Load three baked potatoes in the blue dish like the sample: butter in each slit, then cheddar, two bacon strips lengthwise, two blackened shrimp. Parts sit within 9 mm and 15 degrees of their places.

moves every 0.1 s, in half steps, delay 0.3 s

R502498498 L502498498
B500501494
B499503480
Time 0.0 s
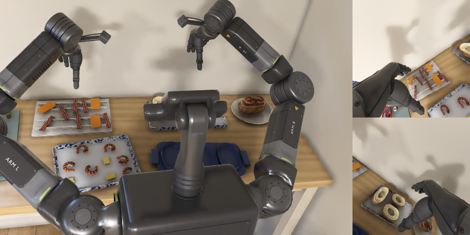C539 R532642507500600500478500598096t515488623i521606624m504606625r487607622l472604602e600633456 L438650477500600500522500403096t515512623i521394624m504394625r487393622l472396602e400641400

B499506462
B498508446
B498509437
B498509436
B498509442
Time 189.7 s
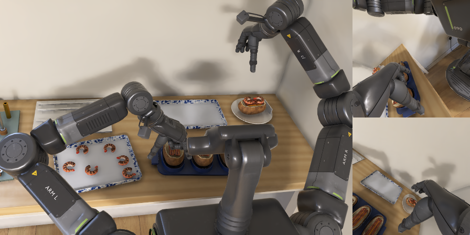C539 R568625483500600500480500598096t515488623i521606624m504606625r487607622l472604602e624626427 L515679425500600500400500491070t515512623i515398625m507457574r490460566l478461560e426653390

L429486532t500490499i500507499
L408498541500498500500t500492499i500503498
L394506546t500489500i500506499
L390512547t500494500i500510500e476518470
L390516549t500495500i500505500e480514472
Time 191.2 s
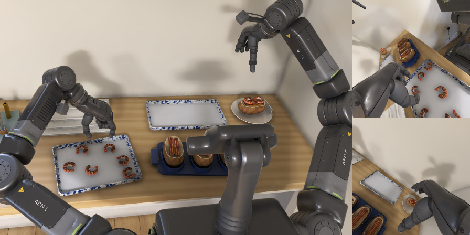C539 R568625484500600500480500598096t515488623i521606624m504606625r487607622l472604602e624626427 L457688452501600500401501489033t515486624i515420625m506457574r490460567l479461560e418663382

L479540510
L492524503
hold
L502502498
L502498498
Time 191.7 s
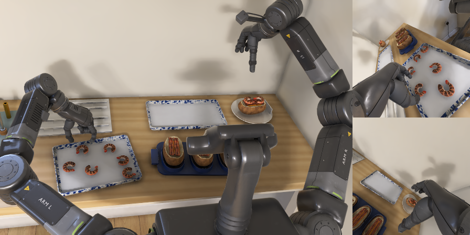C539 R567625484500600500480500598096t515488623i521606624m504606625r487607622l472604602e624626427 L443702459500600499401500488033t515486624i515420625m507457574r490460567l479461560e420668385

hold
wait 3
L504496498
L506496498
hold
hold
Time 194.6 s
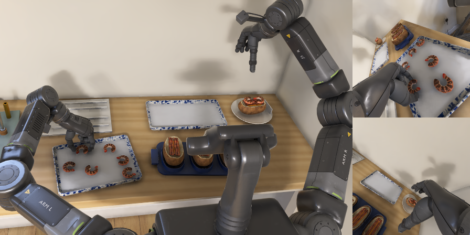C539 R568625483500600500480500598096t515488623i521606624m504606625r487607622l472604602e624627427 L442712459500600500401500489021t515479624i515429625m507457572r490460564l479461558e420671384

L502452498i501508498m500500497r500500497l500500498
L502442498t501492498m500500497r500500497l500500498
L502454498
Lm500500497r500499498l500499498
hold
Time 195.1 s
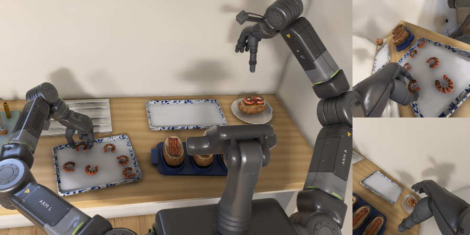C539 R567625483500600500480500598096t515488623i521606624m504606625r487607622l472604602e624627427 L442707459500600500401500489020t515478624i515430625m507456567r490460560l479460554e420669384

hold
Lt501492499m500499498r500499499l500499499
L504494498
L516482499500498500500
L534468501m500499500r499499499
L564460503500496500500
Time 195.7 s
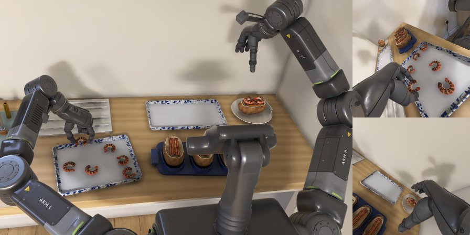C539 R567625483500600500480500598096t515488623i521606624m504606625r487607622l472604602e624627427 L443703459500600500401500489021t515479624i515430625m507456563r490459557l478459551e420668385

L588460505500496500500e511482513
L610466507500494500500e515484519
L616470507500494500500e518482524
L622478508
L624478508500496500500
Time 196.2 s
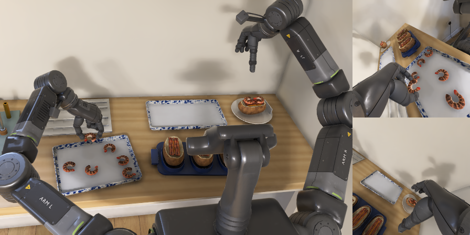C539 R567625483500600500480500598096t515488623i521606624m504606625r487607622l472604602e624626427 L455696460500600500401500487021t515479624i515430625m507455563r490458556l478459551e422665387

L624482508500494500500
L622482508
L622486508500494498500e545486546
L624488508e549482544
L624490508502494498500
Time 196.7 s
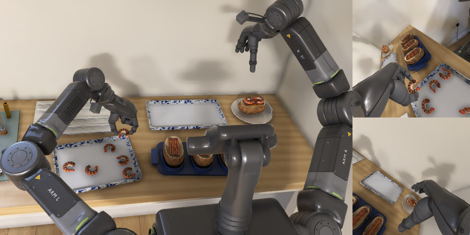C539 R568625484500600500480500598096t515488623i521606624m504606625r487607622l472604602e624626427 L483691462499600500402499482021t515479624i515430625m507455563r490458556l478459551e429662395

L624490508
L622494506500494500500
L624496506500496500500e574484548
L624496508500494500500e579480544
L622498508502494500500e581482541
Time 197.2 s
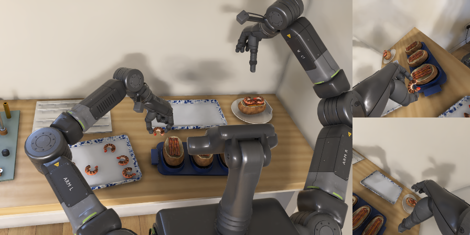C539 R568625483500600500480500598096t515488623i521606624m504606625r487607622l472604602e624626427 L509689465500600500402500479021t515479624i515430625m507455563r490458556l478459551e438659403

L622502508e587488539
L622504508500494498500e591492535
L622506508e596494532
L618510505500494498500e596498526
L606520504502494500500e589502519
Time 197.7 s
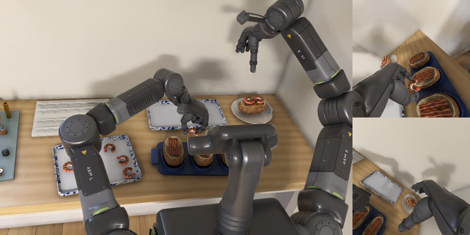C539 R568625484500600500480500598096t515488623i521606624m504606625r487607622l472604602e624626427 L541689467499600500403499475021t515479624i515430625m507455563r490458556l478459551e461655415

L592522505e583506515
L564526503502496500500
L540524501500496498500
L518518499
L506510498
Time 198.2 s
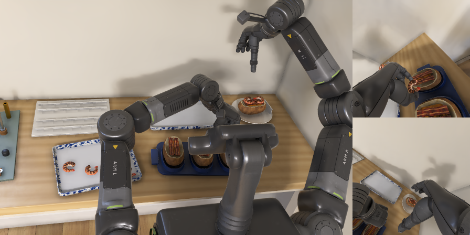C539 R568625484500600500480500598096t515488623i521606624m504606625r487607622l472604602e624626427 L566693469499600499404499471021t515479624i515430625m507455563r490458556l478459551e481655420

hold
L498500496502500500500
hold
hold
hold
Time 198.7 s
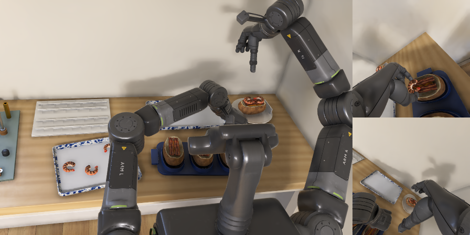C539 R568625484500600500480500598096t515488623i521606624m504606625r487607622l472604602e624626427 L570697469500600499405500469021t515479624i515430625m507455563r490458556l478459551e483657420

hold
hold
L494498498
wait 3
Lt501494499i501505499
Lt500498500i500502500
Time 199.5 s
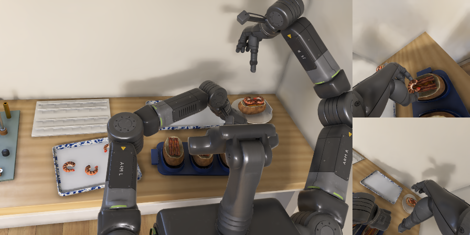C539 R568625484500600500480500598096t515488623i521606624m504606625r487607622l472604602e624626427 L570697469500600500405500469021t515479624i515430625m507455563r490458556l478459551e482657420

Lt500501500i500499500
Lt500501500i500499500
Lt500502500i500498500
Lt500502500i500498500
Lt500504500i500497500
Lt500502500i500496500m500501503r500501502l500501501
Lm500502507r500501504l500501503
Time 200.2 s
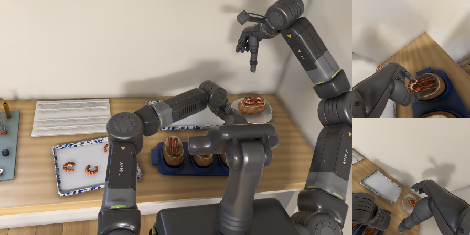C539 R568625484500600500480500598096t515488623i521606624m504606625r487607622l472604602e624626427 L570697469500600500405500469025t515481624i515427625m507455563r490458556l478459551e482657420

Lm500502507l501503504
L498496496m499500506r500501506l501501505
L498482496m499500505
L492468495500498500500t500503500i500497500r500500504l500500502
L469458491500490500500m500500502r500500502l500500502
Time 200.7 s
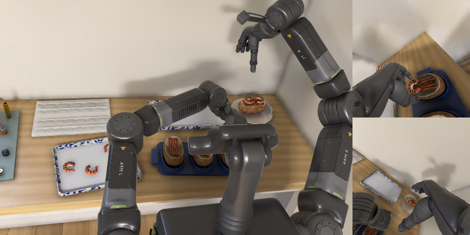C539 R568625484500600500480500598096t515488623i521606624m504606625r487607622l472604602e624626427 L570697469500600500405500469028t515483624i515423625m507457570r490459560l479461555e482657420

L439460487500480500500r500500502e439468487
L405468480500470500500l500500502e404464476
L384480475500464500500e384466465
L372490472500462500500e375474454
L372498472500462500500l501500500e384482449
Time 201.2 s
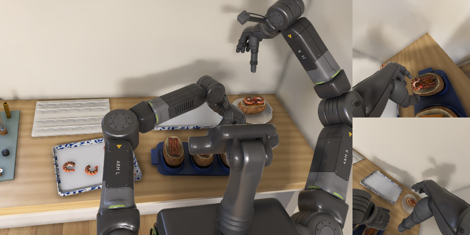C539 R568625484500600500480500598096t515488623i521606624m504606625r487607622l472604602e624626427 L563690468500600500408500462033t515486624i515420625m506457574r490460566l478461559e472651418

L374502474498462500500e394490445
L376504472498460500500e402490440
L374508472498460500500e407494434
L374510472500460500500e411496429
L372516472500460502500
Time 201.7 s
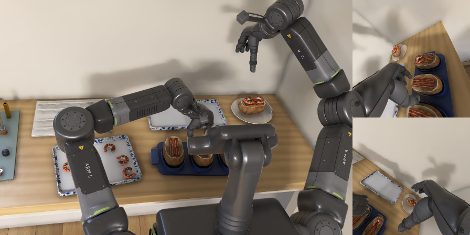C539 R568625484500600500480500598096t515488623i521606624m504606625r487607622l472604602e624626427 L537689462500600500422500438033t515486624i515420625m506457574r490460566l479461559e450647408

L374518474500462502500
L374520474500462502500
L378524474500460500500e436518421
L384530475500460500500e448516426
L395530478500462500500
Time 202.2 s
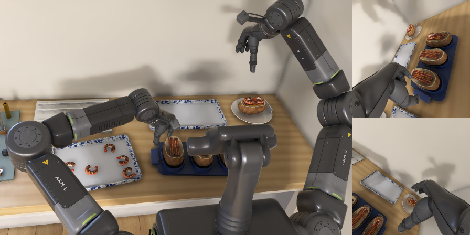C539 R568625484500600500480500598096t515488623i521606624m504606625r487607622l472604602e624627427 L504693456500600500448501414033t515486624i515420625m506457574r490460566l479461559e425648387

L419534482498466502500
L447530488498470502500
L472522494500480502500
L490512495500488502500
hold
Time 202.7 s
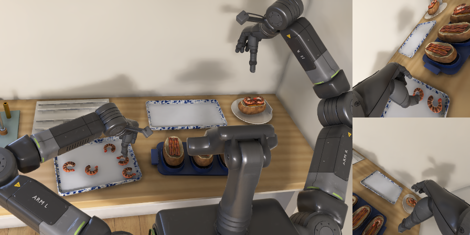C539 R568625483500600500480500598096t515488623i521606624m504606625r487607622l472604602e624627427 L481699451501600500474501403033t515486624i515420625m506457574r490460566l479461559e416652374

L502500498
hold
hold
hold
hold
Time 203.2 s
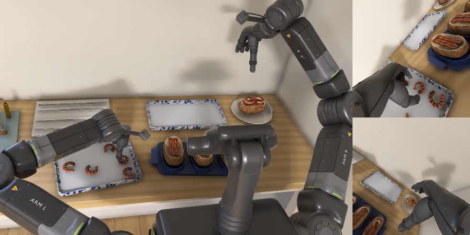C539 R568625483500600500480500598096t515488623i521606624m504606625r487607622l472604602e624626427 L478703450500600500484500401033t515486624i515420625m506457574r490460566l479461559e415653373

L504498498
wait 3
L502520498500506498500
L502542498502510498500
L500552498
L500538500502504500500
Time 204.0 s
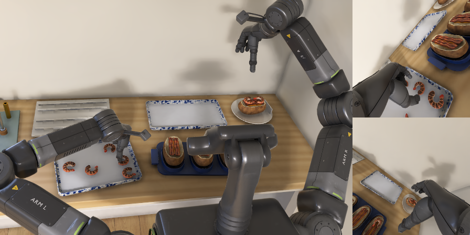C539 R568625483500600500480500598096t515488623i521606624m504606625r487607622l472604602e624626427 L478703451500600500484500401033t515486624i515420625m506457574r490460566l479461559e415654373

L500520498
L502506498
hold
Lt500497500i500503500
Lt500495500i500505500
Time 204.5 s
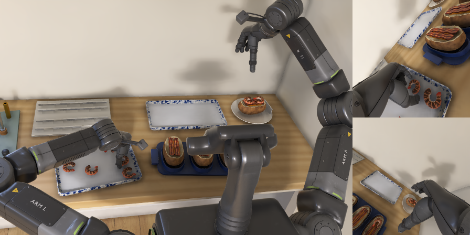C539 R568625484500600500480500598096t515488623i521606624m504606625r487607622l472604602e624626427 L478712451501600500479501402033t515486624i515420625m506457574r490460566l479461559e414658373

Lt500495500i500505500
Lt500496500i500505500
Lt500496500i500505500
Lt500496500i500505500
Lt500496500i500505500
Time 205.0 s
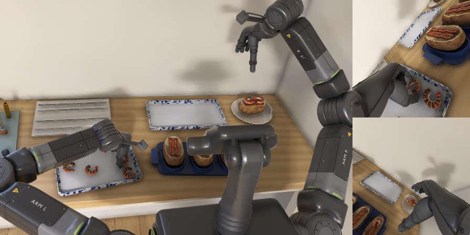C539 R568625483500600500480500598096t515488623i521606624m504606625r487607622l472604602e624626427 L478712451501600501479501402025t515481624i515426625m506457574r490460566l479461559e414658373

Lt500498499i500503499
Lt501494499i501507499m500500498r500500498l500500498
Lt501492498i501508498m500500497r500500497
L500496498t501491499i501509499m500500497r500500497l501500497
L500486498t500491499m500500497r500500497
L500472498m500500497r500500497l501499498
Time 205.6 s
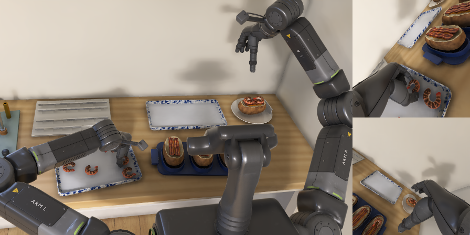C539 R568625483500600500480500598096t515488623i521606624m504606625r487607622l472604602e624626427 L478712451501600501479501402021t515479624i515429625m506457573r490460565l479461558e414658373

L502452498m500500497r500500497l500500498
L502442498e504472498
L502456498i501508498m500500497r500499497l500500498
L500478498
Lm500500497r500499497l500499498
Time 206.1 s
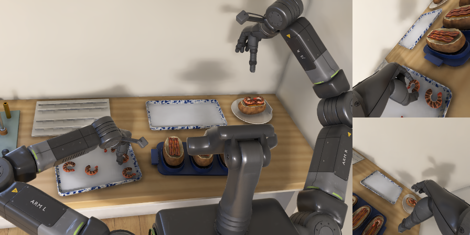C539 R568625483500600500480500598096t515488623i521606624m504606625r487607622l472604602e624626427 L478708451501600501479501402020t515478624i515430626m506457568r490460561l479460555e414656372

hold
Lm500499498r500499498l500499499
L506490498500506500500
L516476499500516500500
L536464503500526500500t501492498m500499499r499498499l500499499
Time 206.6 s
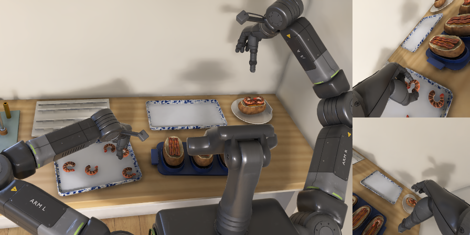C539 R568625484500600500480500598096t515488623i521606624m504606625r487607622l472604602e624627427 L478702451501600501479501402019t515478624i516430625m506456564r490459557l478460552e415653372

L558460505500534500500
L578462504500540500500
L588468505500542500500
L596472506500542500500e541482559
L598476506500542500500e547482562
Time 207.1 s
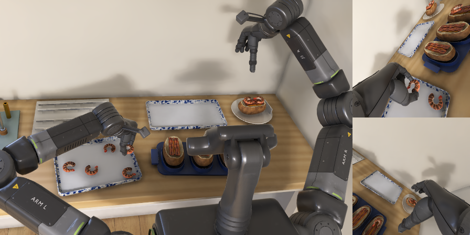C539 R568625483500600500480500598096t515488623i521606624m504606625r487607622l472604602e624627427 L485697451501600500463500407020t515478624i516430625m506455562r490457556l478458551e418651377

L600478506500542500500e553484564
L600484504500542500500
L600486506500542500500
L600488506500542500500
L600490506500542498500
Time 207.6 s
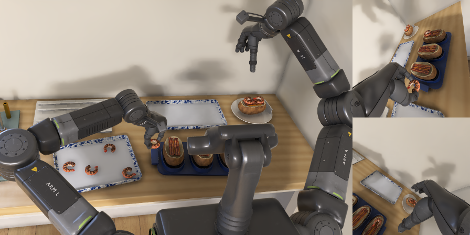C539 R568625483500600500480500598096t515488623i521606624m504606625r487607622l472604602e624627427 L508691453500600500433500425020t515478624i516430625m506455562r490457556l478458551e429647391

L600492504502542498500e573508560
L598494506502542500500e578506556
L600496506502542500500e582508553
L600500506500542500500
L600500506500542498500
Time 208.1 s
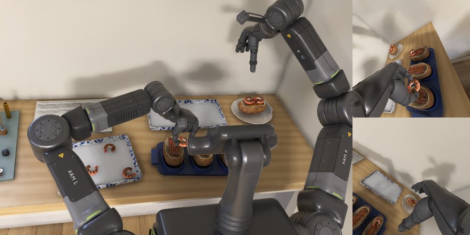C539 R568625484500600500480500598096t515488623i521606624m504606625r487607622l472604602e624626427 L531689455500600500412500452020t515478624i516430625m506455562r490457556l478458551e445648406

L598504504500542500500
L598512504500540500500
L592518503500540500500e606524531
L580522504500542498500e601522522
L560526503502540498500e583512513
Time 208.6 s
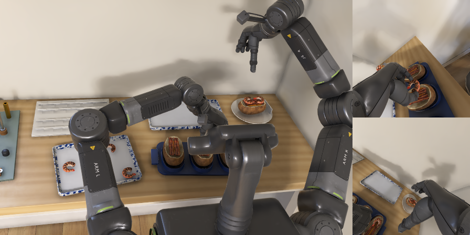C539 R568625484500600500480500598096t515488623i521606624m504606625r487607622l472604602e624626427 L555690457499600499401499485020t515478624i516430625m506455562r490457556l478458551e468653417

L536526501502536498500e563514509
L518520499502526500500e540510503
L504514498500516500500
L500506498
hold
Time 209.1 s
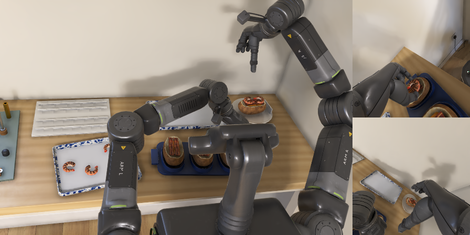C539 R568625484500600500480500598096t515488623i521606624m504606625r487607622l472604602e624626427 L570695458500600500401500514020t515478624i516430625m506455562r490457556l478458551e484656420

hold
hold
hold
hold
hold
L496496498
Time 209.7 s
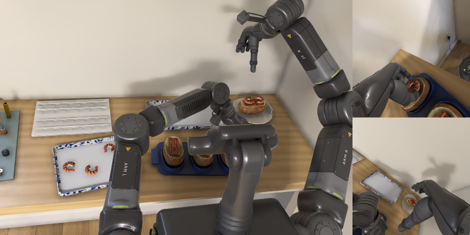C539 R568625484500600500480500598096t515488623i521606624m504606625r487607622l472604602e624626427 L571697458500600500402500521020t515478624i516430625m506455562r490457556l478458551e486658420

L494496498
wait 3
Lt501494499i500506498
Lt500498500i500502500
Lt500501500i500499500
Lt500501500
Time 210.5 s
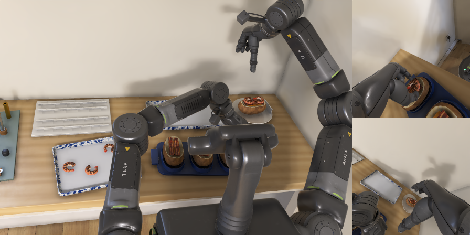C539 R568625484500600500480500598096t515488623i521606624m504606625r487607622l472604602e624626427 L570697458500600500402500521020t515478624i516430625m506455562r490457556l478458551e486658420

Lt500502500i501498500
Lt500502500i500498500
Lt500505500i500495500m500501502r500501501l500501501
Lt500503500m500501505r500501502
Lt500502500m500500506r500502506l501502505
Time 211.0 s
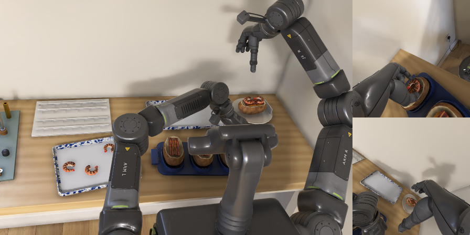C539 R568625484500600500480500598096t515488623i521606624m504606625r487607622l472604602e624626427 L570697458500600500402500521024t515480624i516428626m506455562r490457556l478458551e486658420

Lm500500506r500501504l501501503
L498496496m500500506r500501506l501501505
L498484496m500501505r500501505l501501504
L492470495500502500500t500503500i500497500r500501503l501501504
L466464493502506500500r500500502
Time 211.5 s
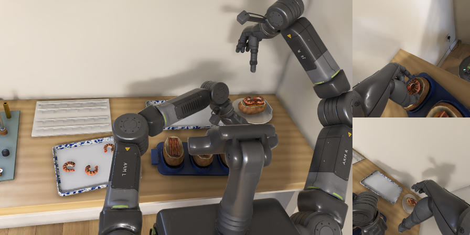C539 R568625484500600500480500598096t515488623i521606624m504606625r487607622l472604602e624626427 L570697458500600500402500521029t515483624i515423625m506456570r490459561l478460555e486658420

L437468489502510500500
L403476484500516500500e423498490
L383484479498520500500e413502487
L373492478498522500500e405506480
L373496478500522500500e411512479
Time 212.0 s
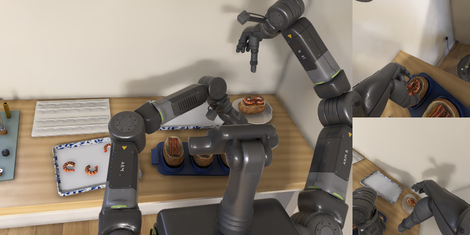C539 R568625484500600500480500598096t515488623i521606624m504606625r487607622l472604602e624626427 L565692457499600501403499524033t515486624i515420625m506457574r490460566l479461559e482656420

L375500478500522500500e414514473
L373504478500520500500e414516469
L374508476498520500500e420518468
L373508478498522500500e428518466
L375508478500522502500e435516465
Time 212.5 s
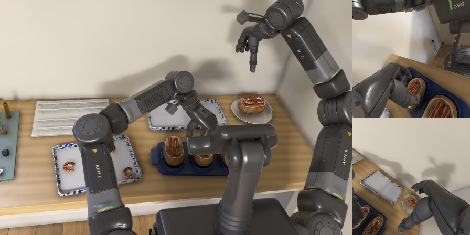C539 R568625484500600500480500598096t515488623i521606624m504606625r487607622l472604602e624626427 L534690452500600501409500541033t515486624i515420625m506457574r490459566l479461560e456658414

L375512478500522502500e437516461
L375516478500522502500e441516461
L375518478498522500500e445516460
L383524479498520500500e453516464
L393526481500520500500e459516465
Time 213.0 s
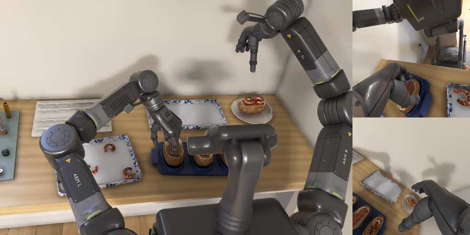C539 R568625483500600500480500598096t515488623i521606624m504606625r487607622l472604602e624626427 L505693448500600501417500556033t515486624i515420625m506457574r490459566l479461560e440662405

L419528486500518502500
L445526490500516502500
L472520494500512502500
L488510497
hold
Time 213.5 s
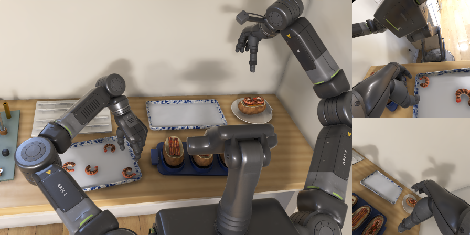C539 R568625483500600500480500598096t515488623i521606624m504606625r487607622l472604602e624626427 L481699444500600500427500568033t515486624i515420625m506457574r490459566l479461560e431666397

L500500498
hold
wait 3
L504498498
hold
hold
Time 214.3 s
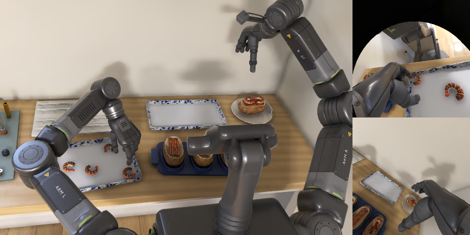C539 R568625483500600500480500598096t515488623i521606624m504606625r487607622l472604602e624626427 L478701443500600500430500571033t515486624i515420625m506457574r490459566l479461560e430666397

hold
L500516496
L500532496
L500542496
L500534498
L500524498
